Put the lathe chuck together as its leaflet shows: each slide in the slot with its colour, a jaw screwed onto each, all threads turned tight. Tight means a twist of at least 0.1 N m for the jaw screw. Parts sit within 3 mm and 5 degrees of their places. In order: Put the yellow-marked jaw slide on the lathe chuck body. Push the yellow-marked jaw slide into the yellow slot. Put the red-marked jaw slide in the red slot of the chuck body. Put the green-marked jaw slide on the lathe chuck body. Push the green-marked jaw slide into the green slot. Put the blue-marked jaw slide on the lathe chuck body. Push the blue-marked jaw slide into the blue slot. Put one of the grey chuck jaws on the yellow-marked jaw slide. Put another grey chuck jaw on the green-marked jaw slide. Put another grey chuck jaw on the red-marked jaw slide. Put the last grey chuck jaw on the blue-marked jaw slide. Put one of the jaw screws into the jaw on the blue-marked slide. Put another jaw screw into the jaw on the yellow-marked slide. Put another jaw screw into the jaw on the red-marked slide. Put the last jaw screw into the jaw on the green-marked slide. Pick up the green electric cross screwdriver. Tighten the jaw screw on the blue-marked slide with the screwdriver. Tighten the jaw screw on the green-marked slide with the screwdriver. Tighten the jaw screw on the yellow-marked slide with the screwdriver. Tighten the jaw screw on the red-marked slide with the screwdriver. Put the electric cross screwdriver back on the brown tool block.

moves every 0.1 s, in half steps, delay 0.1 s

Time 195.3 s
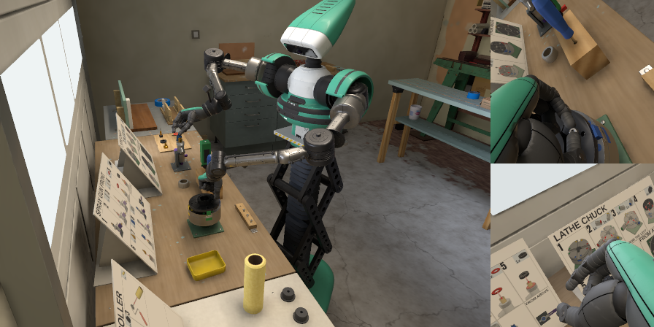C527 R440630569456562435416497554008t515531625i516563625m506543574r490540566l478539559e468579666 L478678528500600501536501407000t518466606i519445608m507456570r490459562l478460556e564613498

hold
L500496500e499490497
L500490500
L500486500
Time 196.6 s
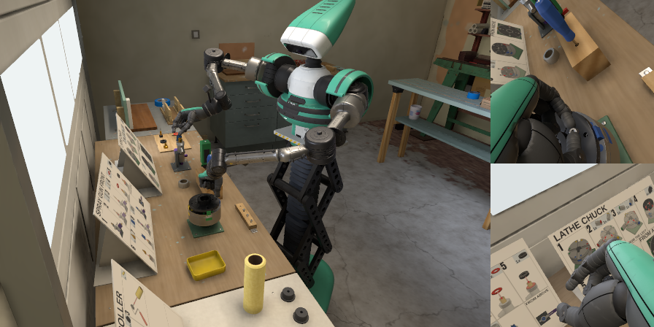C527 R439630569456562435416497554008t515531625i516563625m506543574r490540566l478539559e468579666 L478676527500600501536501407000t518466606i519445608m507456570r490459562l478460556e564611497

L499508502
L497506501
L497506501
hold
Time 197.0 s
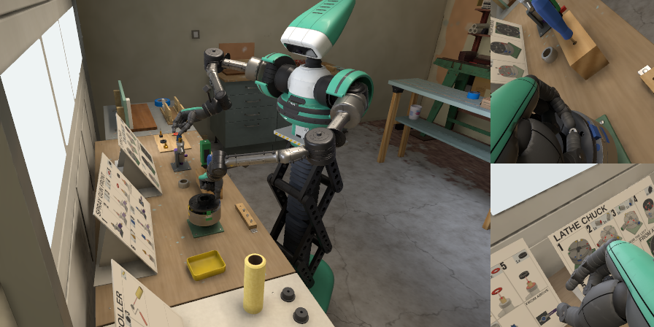C527 R440630569456562435416497554008t515531625i516563625m506543574r490540566l478539559e468578666 L478678527500600501536501407000t518466606i519445608m507456570r490459562l478460556e564612497

L502504501
hold
hold
hold
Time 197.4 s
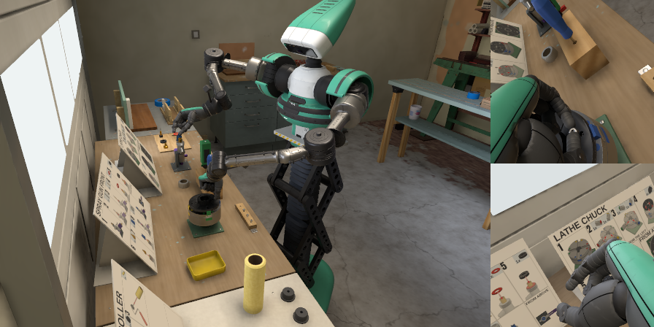C527 R440630569456562435416497554008t515531625i516563625m506543574r490540566l478539559e468578666 L478678528500600501536501407000t518466606i519445608m507456570r490459562l478460556e564612497

L500498500
L500492500
L500486500
L500484500
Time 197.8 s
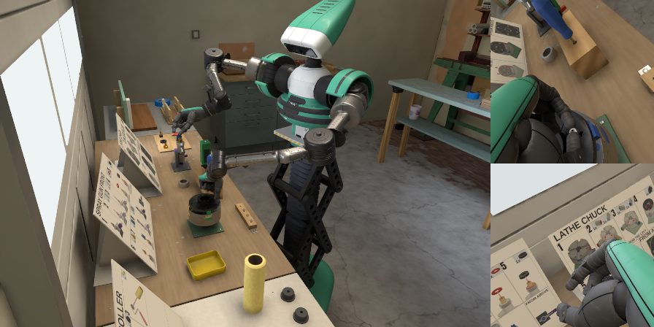C527 R439630569456562435416497554008t515531625i516563625m506543574r490540566l478539559e468579666 L478678527500600501536501407000t518466606i519445608m507456570r490459562l478460556e564612497

L500488500
hold
hold
hold
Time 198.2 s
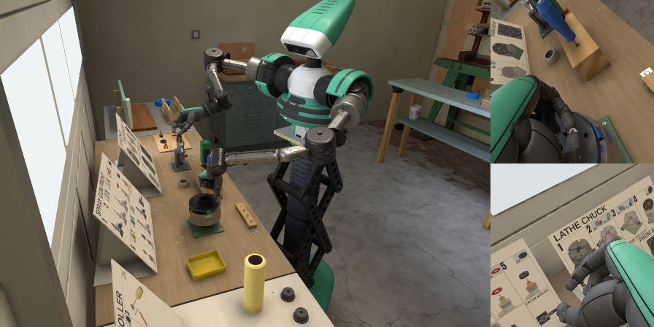C527 R440630569456562435416497554008t515531625i516563625m506543574r490540566l478539559e468578666 L478675528500600501536501407000t518466606i519445608m507456570r490459562l478460556e564611497

R522500491495500490500
R546498482489500477500
R571498474484500467500
R585500468480500459500
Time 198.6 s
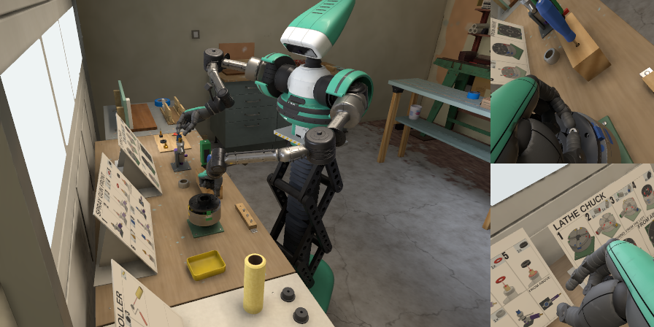C527 R446630567463563432416509554008t515531625i516563625m506543574r490540566l478539559e468578665 L478676528500600501536501407000t518466606i519445608m507456570r490459562l478460556e564611497

R600500463478498452500
R607506459477498445500
R605530460475498443500e495506485
R595558465474498442500
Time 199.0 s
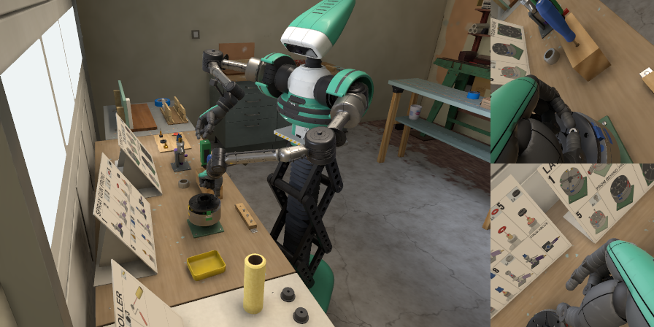C527 R468631559485561422426545550008t515531625i516563625m506543574r490540566l479539559e467578661 L478675527500600501536501407000t518466606i519445608m507456570r490459562l478460556e564611497

R578588472474498442500
R560606481474498442500
R547618487475498445500
R539622490475498445500e509562518
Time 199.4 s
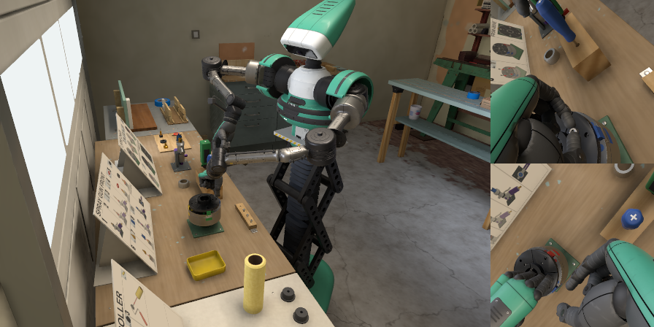C527 R484649553508547412451579538008t515531625i516563625m506543574r490540566l478539559e466587661 L478675527500600501536501407000t518466606i519445608m507456570r490459562l478460556e564611497

R535612491477498450500e508554513
R530596493481498457500e508546503
R525580496484498467500e505538498
R518560498488500475500e505532498
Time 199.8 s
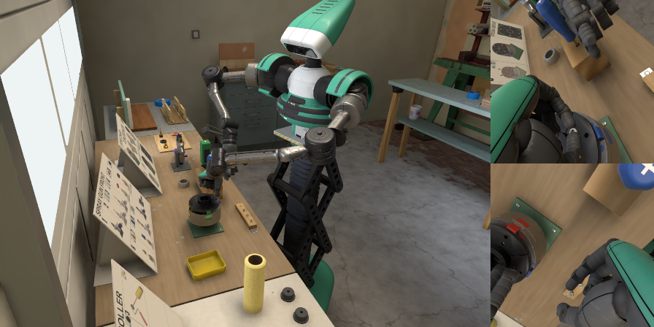C527 R491670550521528407481595524008t515531625i516563625m506543574r490540566l478539559e467598663 L478676528500600501536501407000t518466606i519445608m507456570r490459562l478460556e564611497

R509534499495500485500
hold
hold
hold
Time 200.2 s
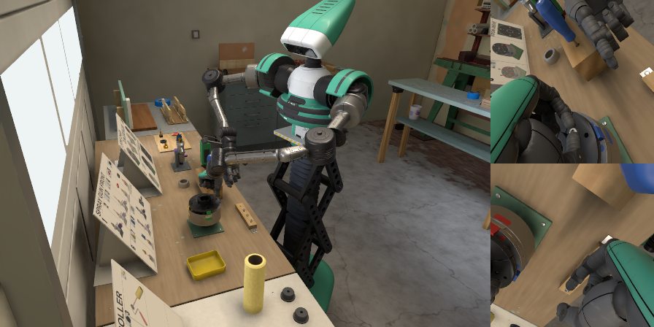C527 R493675550524523406490597521008t515531625i516563625m506543574r490540566l478539559e468603662 L478676528500600501536501407000t518466606i519445608m507456570r490459562l478460556e564611497

L502500501501500496500
L502502501503500491500
L502502501504500489500
L504502501504500489500
L504504499504500489500
